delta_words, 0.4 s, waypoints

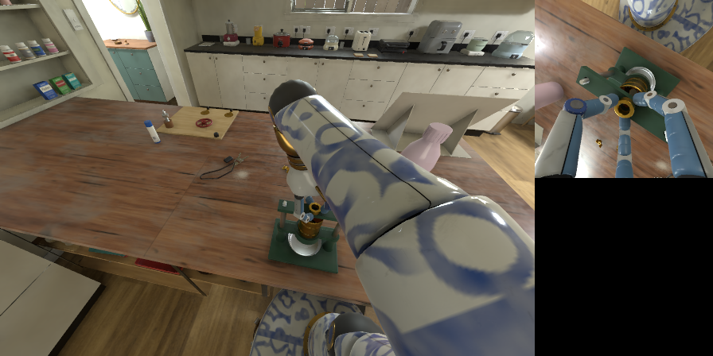R 115 360 249, 30 95 -6, -93 31 22, 27, tips 0 -17 145, 18 13 145, -21 14 146. Base. Head 11 46. Camera 556, 0 72 70, 100 0 0

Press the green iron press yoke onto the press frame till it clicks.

R left 2 up 1 away 1 tipaway 0 close 15t500519490i467487479m535483476 B500500500
